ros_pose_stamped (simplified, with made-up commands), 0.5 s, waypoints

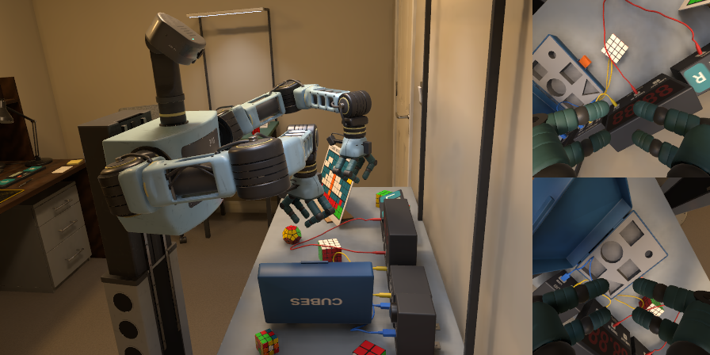R 349 58 230, 1 0 -100, -86 52 0, 23, tips 19 -19 109, 19 19 109, -19 19 109, -19 -19 109. L 443 265 269, 0 0 -100, 49 87 0, 23, tips 19 19 109, 19 -20 109, -19 -19 109, -19 20 109. Base. Camera 577 -913 701, -30 90 -32, 95 29 -8
right_pose: {position: {x: 0.3488, y: 0.0579, z: 0.2295}, orientation: {x: -0.492, y: 0.871, z: -0.001, w: 0.004}}
right_gripper: {position: 0.0225}
right_thumb: {thumb_x: 0.0186, thumb_y: -0.0195, thumb_z: 0.1093}
right_index: {index_x: 0.0186, index_y: 0.0192, index_z: 0.1094}
right_middle: {middle_x: -0.0186, middle_y: 0.0194, middle_z: 0.1090}
right_ring: {ring_x: -0.0186, ring_y: -0.0195, ring_z: 0.1092}
left_pose: {position: {x: 0.4429, y: 0.2654, z: 0.2692}, orientation: {x: -0.251, y: -0.968, z: 0.000, w: 0.000}}
left_gripper: {position: 0.0228}
left_thumb: {thumb_x: 0.0186, thumb_y: 0.0194, thumb_z: 0.1093}
left_index: {index_x: 0.0186, index_y: -0.0196, index_z: 0.1091}
left_middle: {middle_x: -0.0186, middle_y: -0.0191, middle_z: 0.1089}
left_ring: {ring_x: -0.0186, ring_y: 0.0198, ring_z: 0.1091}
base: {forward: 0.0000, left: 0.0000, turn_left: 0.000}

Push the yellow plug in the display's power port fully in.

right_pose: {position: {x: 0.3470, y: 0.0441, z: 0.2896}, orientation: {x: -0.268, y: 0.963, z: -0.003, w: 0.000}}
right_gripper: {position: 0.0226}
right_thumb: {thumb_x: 0.0186, thumb_y: -0.0189, thumb_z: 0.1089}
right_index: {index_x: 0.0186, index_y: 0.0192, index_z: 0.1096}
right_middle: {middle_x: -0.0186, middle_y: 0.0189, middle_z: 0.1084}
right_ring: {ring_x: -0.0186, ring_y: -0.0198, ring_z: 0.1094}
left_pose: {position: {x: 0.4431, y: 0.2657, z: 0.2693}, orientation: {x: -0.251, y: -0.968, z: 0.000, w: 0.000}}
left_gripper: {position: 0.0229}
left_thumb: {thumb_x: 0.0186, thumb_y: 0.0196, thumb_z: 0.1089}
left_index: {index_x: 0.0186, index_y: -0.0199, index_z: 0.1090}
left_middle: {middle_x: -0.0186, middle_y: -0.0190, middle_z: 0.1089}
left_ring: {ring_x: -0.0186, ring_y: 0.0193, ring_z: 0.1086}
base: {forward: 0.0004, left: 0.0001, turn_left: 0.001}
